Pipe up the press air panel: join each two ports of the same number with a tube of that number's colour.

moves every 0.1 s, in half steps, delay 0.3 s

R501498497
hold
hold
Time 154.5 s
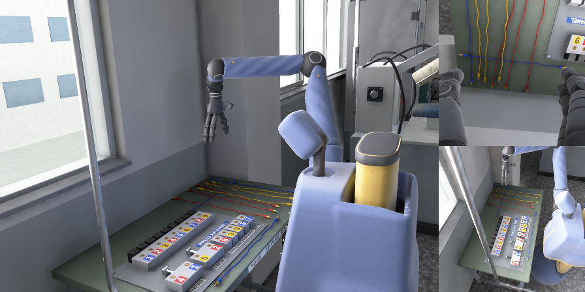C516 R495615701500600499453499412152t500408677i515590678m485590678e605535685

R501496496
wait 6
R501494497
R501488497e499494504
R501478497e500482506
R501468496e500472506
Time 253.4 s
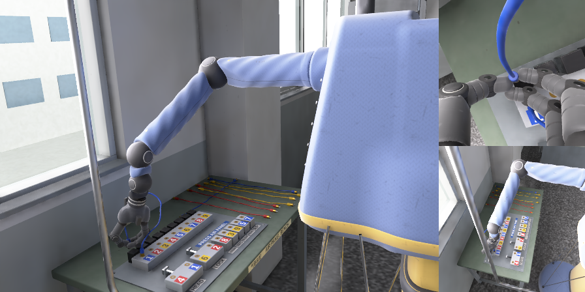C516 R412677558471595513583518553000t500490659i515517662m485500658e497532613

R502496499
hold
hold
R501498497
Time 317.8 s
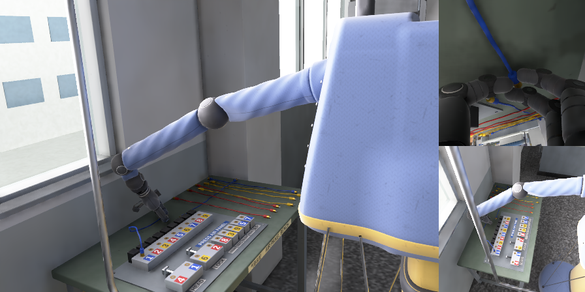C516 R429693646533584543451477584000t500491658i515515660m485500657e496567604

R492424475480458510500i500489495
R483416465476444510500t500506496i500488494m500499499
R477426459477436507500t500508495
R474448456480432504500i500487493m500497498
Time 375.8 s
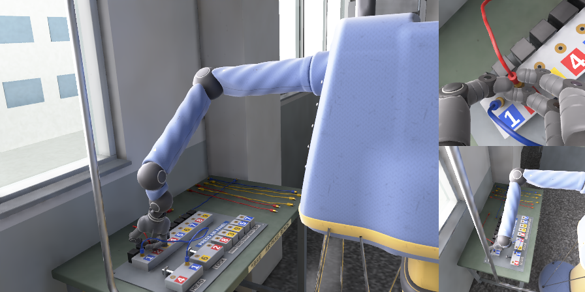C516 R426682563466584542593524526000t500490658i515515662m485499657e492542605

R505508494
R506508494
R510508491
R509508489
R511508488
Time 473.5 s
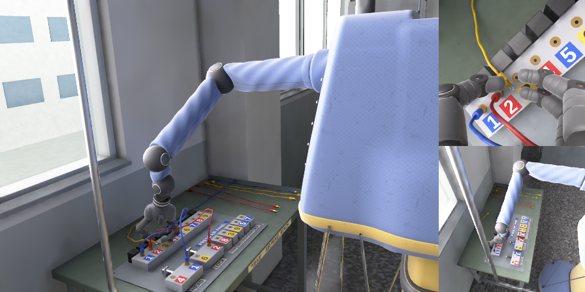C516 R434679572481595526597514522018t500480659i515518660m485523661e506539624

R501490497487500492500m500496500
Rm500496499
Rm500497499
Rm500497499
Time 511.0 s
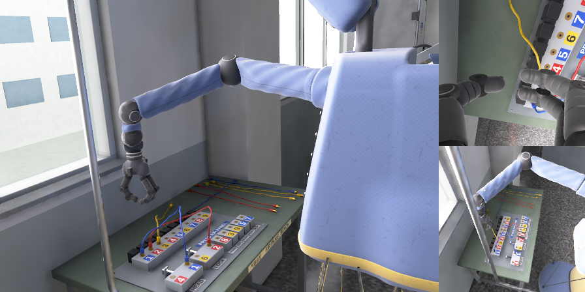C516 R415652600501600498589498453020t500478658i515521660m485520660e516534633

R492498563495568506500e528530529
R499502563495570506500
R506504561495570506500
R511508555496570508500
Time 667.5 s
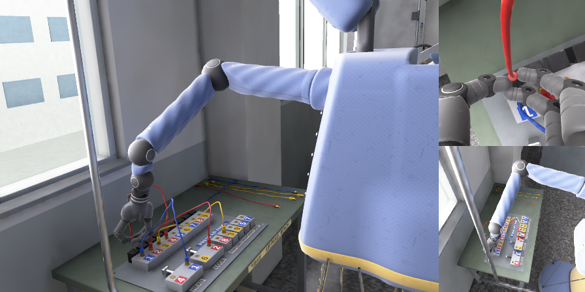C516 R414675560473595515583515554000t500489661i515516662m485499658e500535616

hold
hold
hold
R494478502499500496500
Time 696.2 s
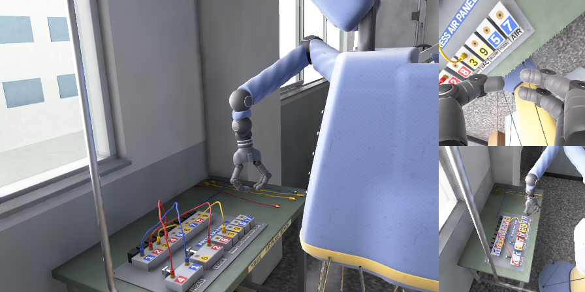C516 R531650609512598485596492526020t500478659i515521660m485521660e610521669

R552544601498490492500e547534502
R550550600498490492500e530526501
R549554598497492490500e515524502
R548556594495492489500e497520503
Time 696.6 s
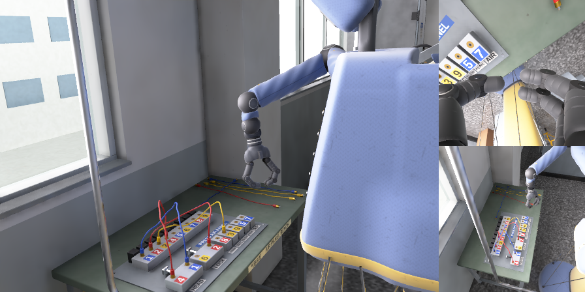C516 R543657633517597482594489533020t500478659i515521660m485521660e627531671

R542562581492492488500e464516505
R529572558486494481500e417514509
R518574538480496477500e381522508
R507558521483498480500
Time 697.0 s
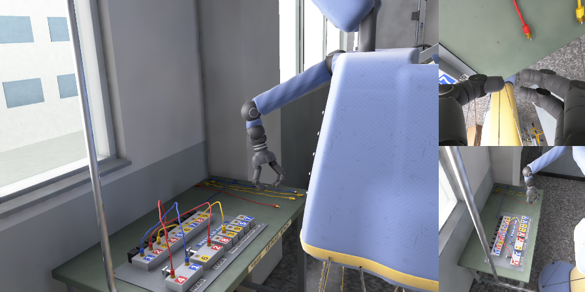C516 R554670654525594477591485540020t500478659i515521660m485521660e627536671

R502538508490500486500
R504516499496500493500
hold
R501494497
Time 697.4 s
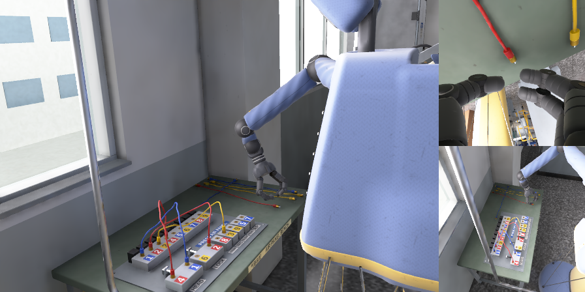C516 R558685662540585465587478544020t500478659i515521660m485521660e606540672

hold
hold
hold
hold
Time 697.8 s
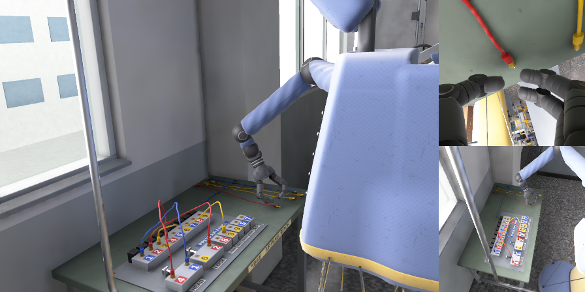C516 R559686662541584464586477545020t500478659i515521660m485521660e605541672

R499496498
hold
hold
R502512499500494500500
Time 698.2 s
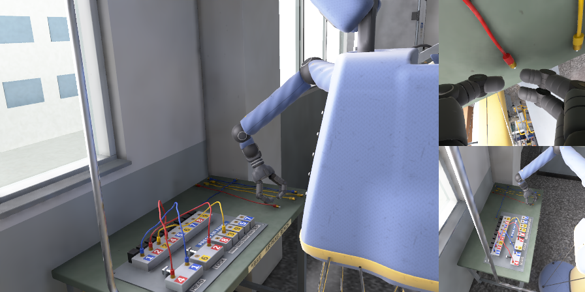C516 R558686662541584464586477545020t500478659i515521660m485521660e604541672

R503528501500488500500
R503532501500488500500e473526500
R502528499500492500500e488536502
R501522497e494534502
R503514497503498501500e493518498
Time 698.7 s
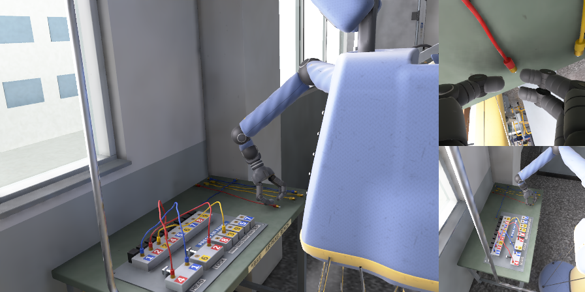C516 R558690662543584466584477550020t500478659i515521660m485521660e600544672

R501504497e494506500
R501502497
hold
Rt500499502i500500501
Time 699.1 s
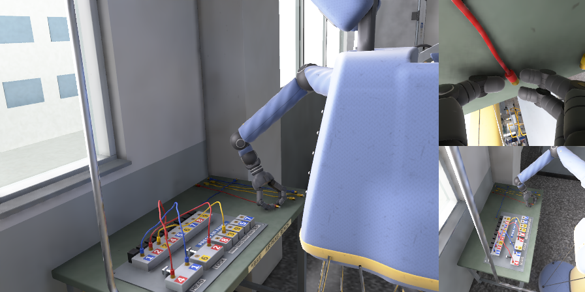C516 R558694663544584468582477552019t500479657i515521660m485521660e600547672

Rt500504502i500496501m500496500
Rt500505501m500495500
Ri500495500m500495500
Rt500503500i500495500m500495500
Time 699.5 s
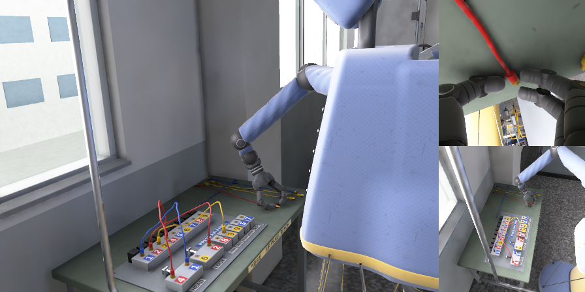C516 R558694662543584468582477552019t500479658i515521660m485520660e601547672

Rt500503500i500495500m500495500
Rt500503500m500495500
Rt500503500m500495500
Rt500503500i500495500m500495500
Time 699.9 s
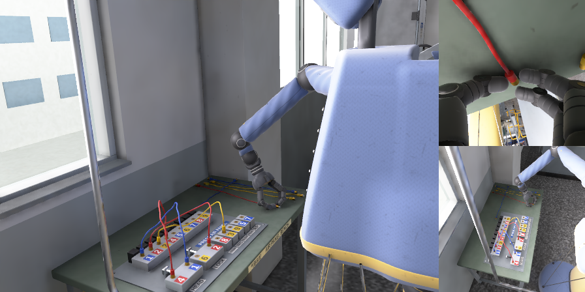C516 R558694663544584468582477552010t500484659i515519660m485514660e601547672

Rt500504500m500496500
Ri500500501
Rt500501500m500499500
Rt500506495i500493497m500494496
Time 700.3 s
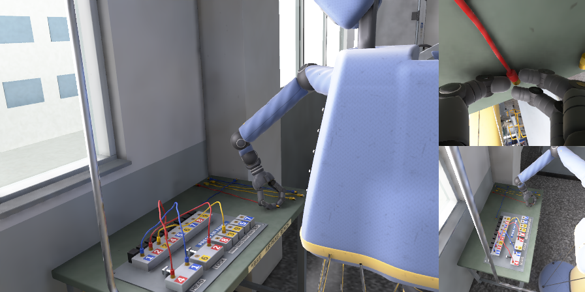C516 R558694663544584469582476552003t500488659i515518660m485508660e600547672

Rt500514489i500485494m500487492
Rt500520484i500480490m500483488
Rt500518487m500486491
Rt500518487i500480491
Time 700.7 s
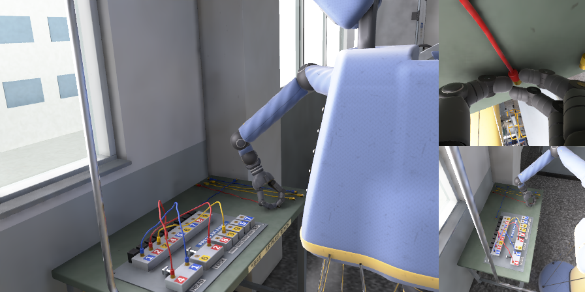C516 R558695663544584469582476552000t500491657i515519659m485505658e600547672

R499500498
Rt500518487
Ri500480491
R499498498t500517487i500481492m500489493
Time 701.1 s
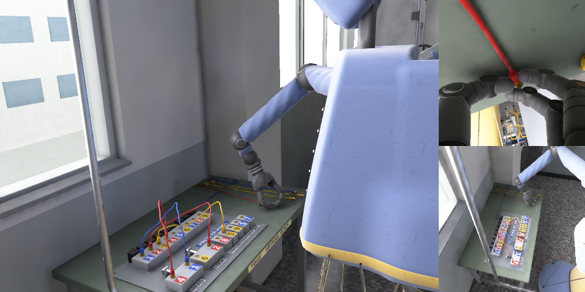C516 R558695663544584468582477552000t500493657i515518658m485501656e600547672

R499484498501500502500t500515489i500482493m500490494
R497466499506500506500t500514490i500484494m500491495
R494438502521500514500t500513491i500485494m500492496
R490416503534500523500t500510493i500488496m500495497
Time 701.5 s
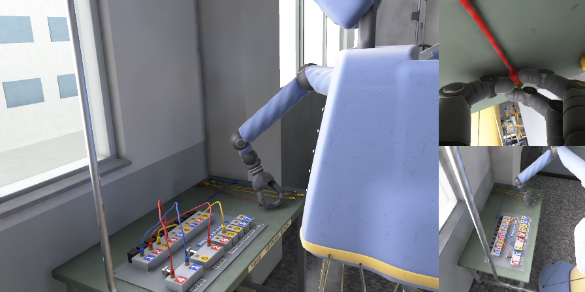C516 R558694663543584469582477552000t500492657i515518659m485501657e601547672

R482398510540500527500t500508494i500490497m500496498
R470392520541500529500t500510493i500489496m500495497e603470489
R457392530537500526500t500511492i500488495m500494496e574474490
R447396539530500522500t500513490i500487494m500493495e543476491
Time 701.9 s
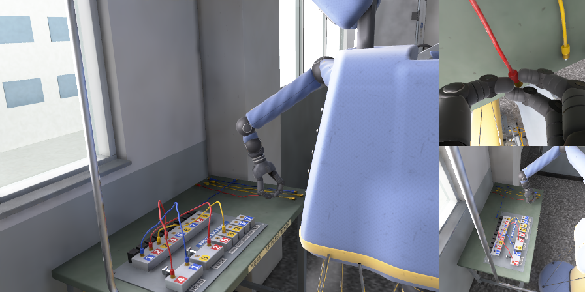C516 R555677665529595489586479547000t500492658i515517660m485501658e624539672

R438396549527500519500e521474493
R438396551526500517500t500514490m500492495
R438398551524498518500
R438398551524498516500
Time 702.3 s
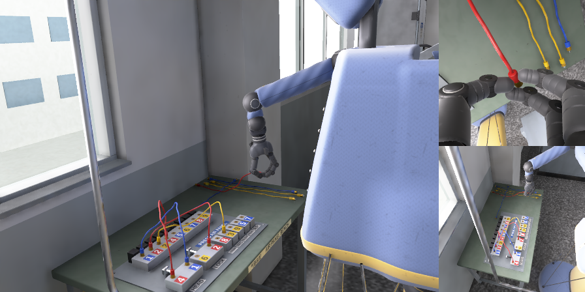C516 R544654675510599514589485542000t500492658i515517660m485501658e636533670

R438400551523498514500e491474499
R435402554521498514500e487470498
R430404557517498514500e480468498
R428410558514498510500e470468499
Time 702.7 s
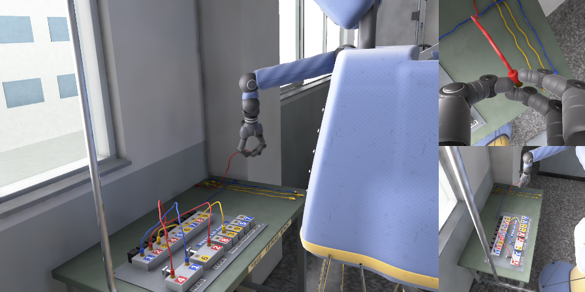C516 R529631688498595531591489541000t500492658i515517660m485501658e636527669

R425412563509498508500e458464498
R425418563504498507500e451466498
R420424567499498504500t500512491i500488495m500494496e436464497
R419430569494496502500t500513491i500487495m500493496e421464495
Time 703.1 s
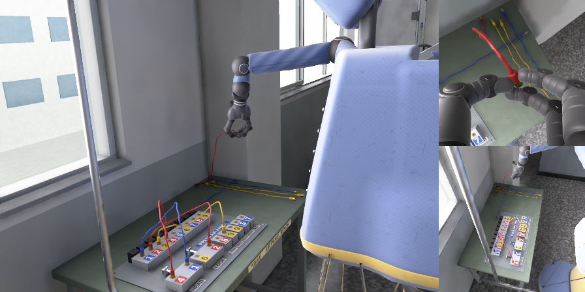C516 R513611702490592539591492541000t500492658i515517660m485501658e629519668

R415434570491496499500e403464492
R416438572487498498500e383462486
R419444569487498498500
R430452559489496497500
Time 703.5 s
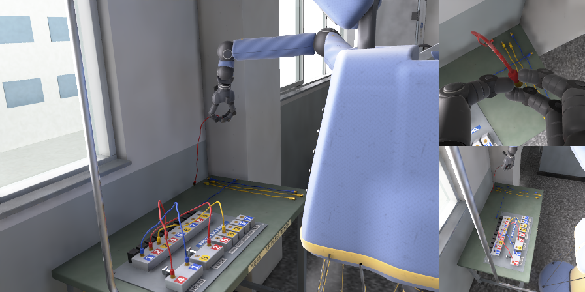C516 R494596718488593534590495544000t500492658i515517660m485501658e611509667

R445458546491498497500
R463470530495500497500
R482482516
R497492503
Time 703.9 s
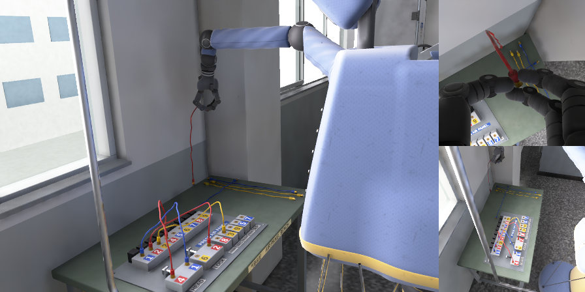C516 R478586731491597523589498546000t500492658i515517660m485501658e584503662

Rt500510493i500490497m500495498
hold
Rm500495497
hold
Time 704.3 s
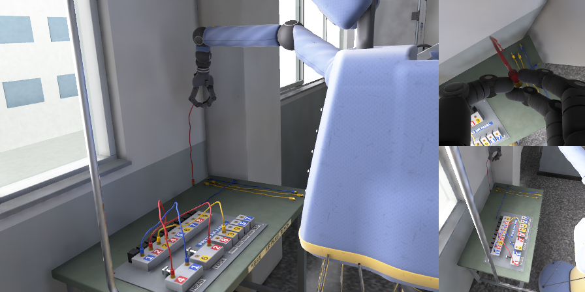C516 R475584734491597522589498546000t500492658i515517660m485501658e579502660

hold
R503496495
hold
R503496495
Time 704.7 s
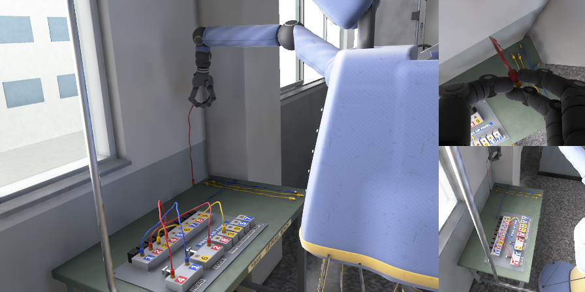C516 R475584734491597522589497546000t500491658i515517661m485501658e579502660

hold
hold
R501490496
R501482496501498502500
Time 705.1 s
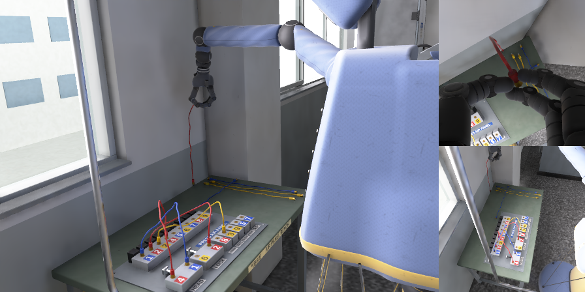C516 R475584733491597522589498546000t500491658i515517661m485501658e579502661

R500474494503498503500
R501468491505500503500
R497464484506498505500
R491462478504496505500
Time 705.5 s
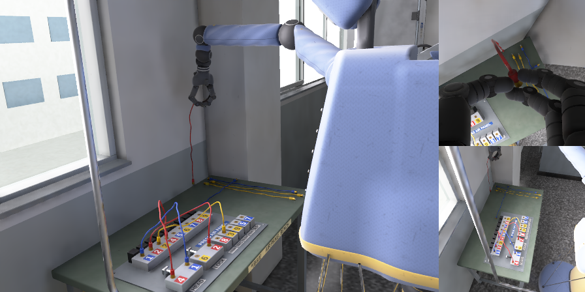C516 R475581733490597523588498547000t500491658i515517661m485501658e581501660

R488462468503494503500
R483462457503492501500
R476460449501490504500e497478490
R471462440501488504500e497464484
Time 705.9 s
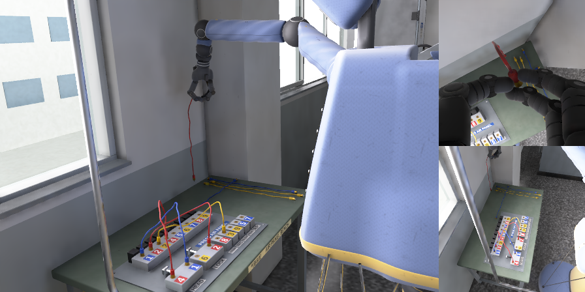C516 R473574729487596526587499549000t500491658i515517661m485501658e584498660

R470462430501486502500e495468485
R465462421501484502500e493480490
R460468412499482503500t500512491e487486492
R455470403498478501500
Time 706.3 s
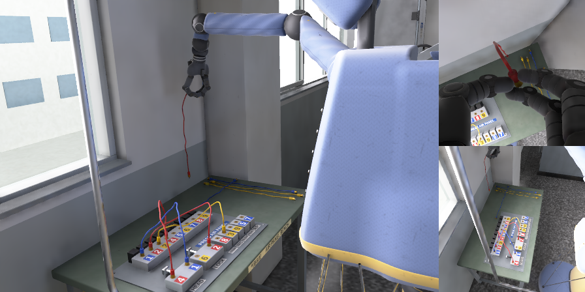C516 R467566717482595526582500557000t500491658i515517661m485501658e585491657

R450478394496476499500e469478482
R445486385495476497500t500513490i500489496m500494496e462466472
R442492380494476495500t500514489i500488495m500492495e453472471
R444494379494476495500t500515489e447486477
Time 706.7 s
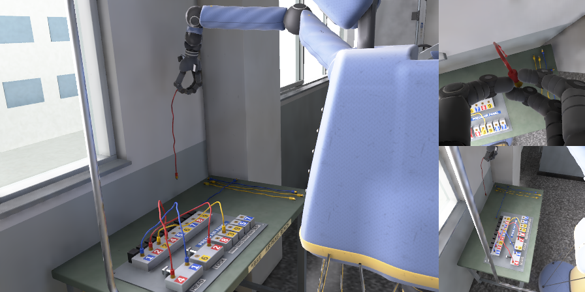C516 R457561696478595522572501569000t500492658i515517661m485501658e583485654

R443500377494474495500i500487495e442490476
R442498380494474495500
R441496378494474494500
R441498376494474494500e429488461
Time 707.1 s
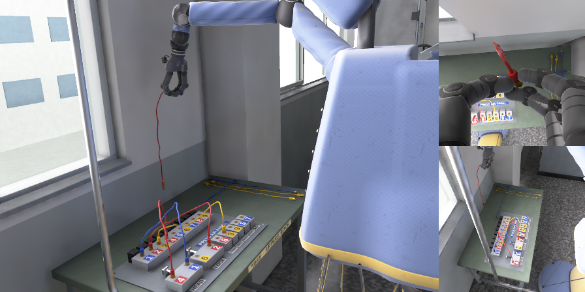C516 R444561669479597515558500581000t500492658i515517661m485500658e572479647

R441498376494474495500t500513489i500488495m500493495e431470448
R443498377496474495500t500514489i500487495m500492495e428472443
R444496379496474493500e425488446
R441498378496472493500t500513489i500488495m500493495
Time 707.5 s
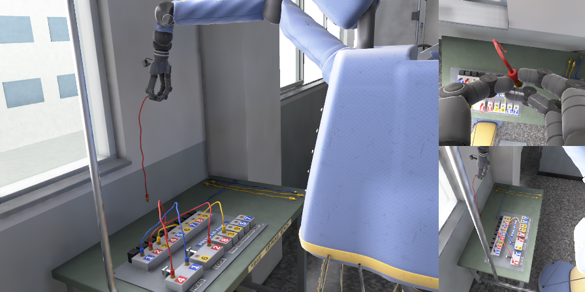C516 R430561642482598507541501591000t500492658i515517661m485500658e557473637

R442500380498472494500t500512490i500490496m500495496
R442500380498474494500t500511492i500491497m500496497
R445502383498476494500
R449510390498478494500
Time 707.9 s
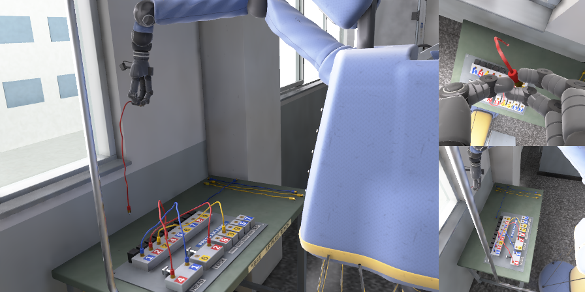C516 R417562615487599502521501598000t500492658i515517661m485501658e540470623

R455520401499478496500
R458528411499480496500
R463534421497482497500
R466538431497484499500
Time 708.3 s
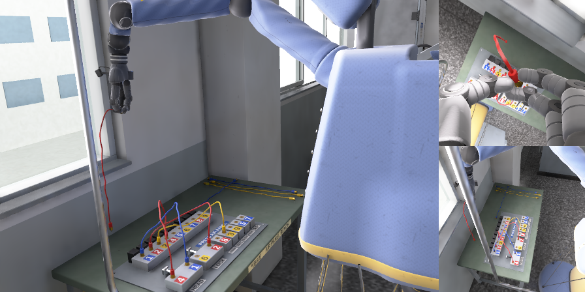C516 R405565591491600499503501600000t500492658i515517661m485501658e524471609

R472538437500486500500
R477536446500488500500t500511491
R483536457499490498500
R488536468500492500500
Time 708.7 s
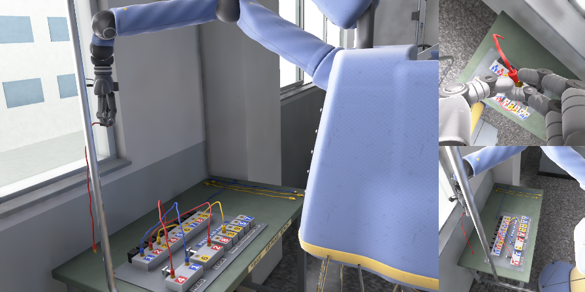C516 R397574575494600497490502600000t500492658i515517661m485501658e513475599

R494522481
hold
hold
R501496497498500501500
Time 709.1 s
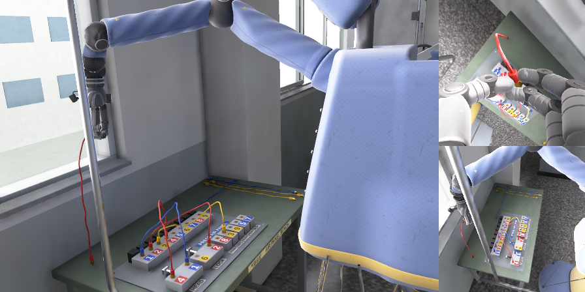C516 R394582569495600497484502599000t500492658i515517661m485501658e508479596

R501496496
hold
R502500499
R511520515501506502500t500510492i500492497
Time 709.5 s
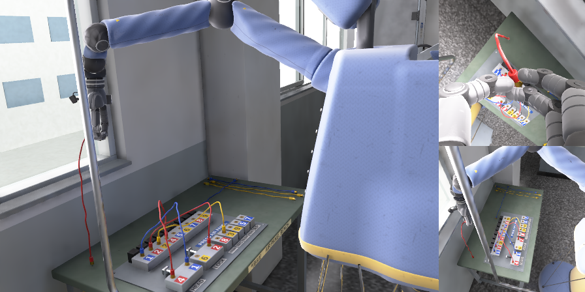C516 R394581569495600496484503599000t500492658i515517661m485501658e508479596

R522544537499512503500i500493498m500496498
R532568557495516506500t500509493m500497498
R537584570495518506500
R540588574495520506500t500510492i500492497m500496497e536554583
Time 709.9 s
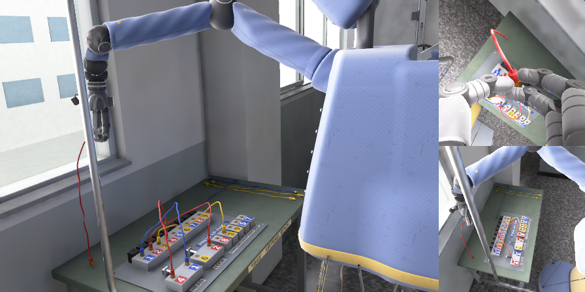C516 R396586573494600496489503599000t500492658i515517661m485501658e510482602

R538586568496520508500t500509493i500493498m500497498e539554580
R540584567498520507500t500510492i500492497m500496497
R540586569498520507500t500509493i500493498m500496498
R539588572498520507500t500507494i500494499m500498499
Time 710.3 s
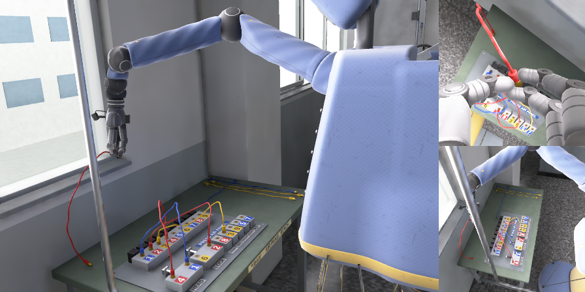C516 R404606590488599494503506600000t500492658i515517661m485501658e520493622

R540588574498522507500t500506495i500495499
R538588574499522509500t500507494i500494498
R540588574499520509500t500509493i500493497m500497498
R539584572499520509500t500510492i500492497m500496498
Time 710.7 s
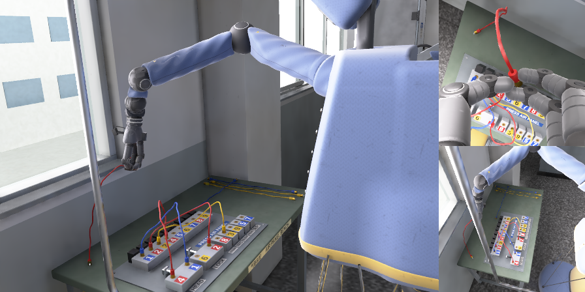C516 R412626606483598495519509598000t500491658i515518662m485501658e530506637

R538584570499520509500t500511492i500491497m500495497
R539586572500520508500t500512491i500490496e540562540
R539586572500522508500m500495497e538558534
R540582567500524508500e542564535
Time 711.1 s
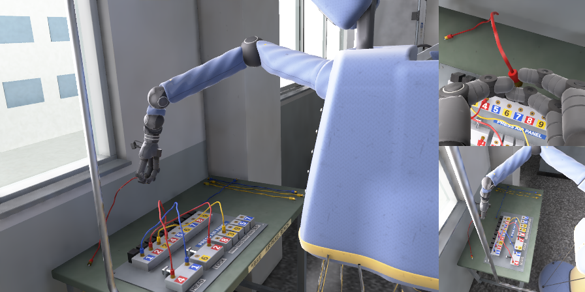C516 R420646623476597496534512593000t500491658i515517661m485501658e541520650

R549580562500526506500e546562534
R558566545497536505500
R567552525495544506500t500510492i500492497
R570538510495546504500t500511491i500491497
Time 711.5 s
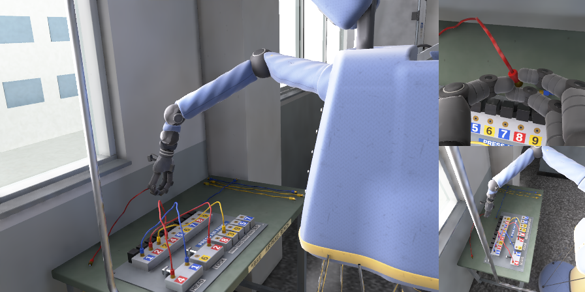C516 R429666639471596501549514586000t500492658i515517661m485501658e551532657

R568530502496546501500
R553520496496538501500
R537514497496526501500
R520508498498514501500t500510492
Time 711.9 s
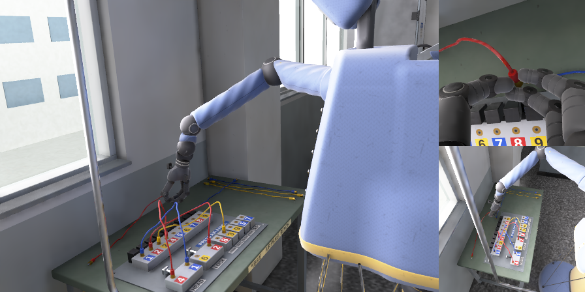C516 R444676644470595508575519563000t500492658i515517661m485501658e563540663

Rt500507494i500494498m500498499
R501496497t500506495i500496499m500499500
hold
Ri500495499m500499499
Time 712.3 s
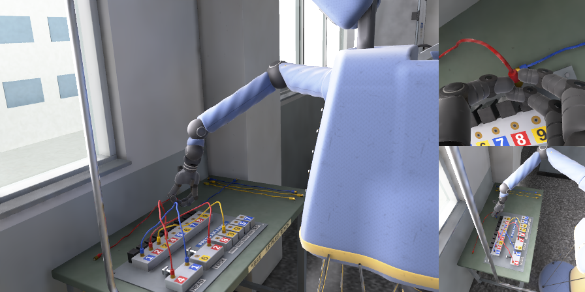C516 R449678644470595510583521552000t500491658i515517661m485501658e567542665

Rt500508494i500494498m500498498
Rt500509493i500493498m500497498
R502496499
hold
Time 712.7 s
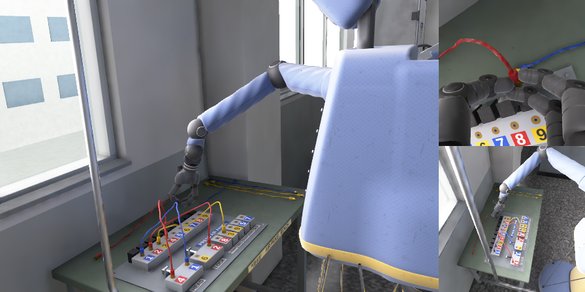C516 R449678644470595510582521553000t500491658i515518661m485502658e567542665

hold
hold
R507510489
R513524481
R514522483502502499500
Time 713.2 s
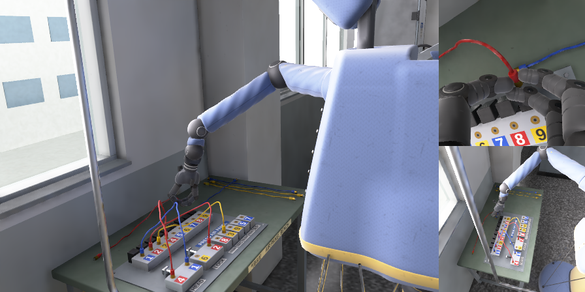C516 R449678644470595510582521553000t500491658i515518661m485501658e567542665

R512508490e497502499
R510500493500500500500
R508496493
R508496493
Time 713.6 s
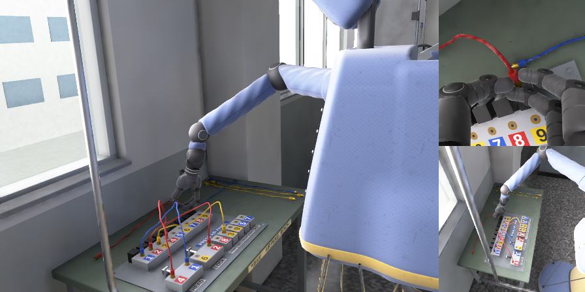C516 R452682641470595511583520552000t500491658i515518661m485501658e566544665

R508498493t500507494i500494498m500498499
R508498491t500508494i500493498m500497499
R508494491t500507495i500492497m500496498
R512492492t500509494i500491496
